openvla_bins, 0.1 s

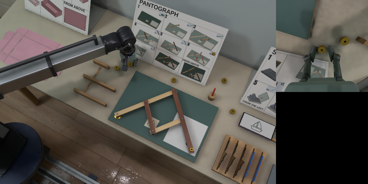R -40 -142 1398, 5 40 92, -99 -8 9, 40. Base. Camera 1239, -5 -40 -92

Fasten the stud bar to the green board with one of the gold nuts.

128 128 128 128 128 128 1 128 128 128
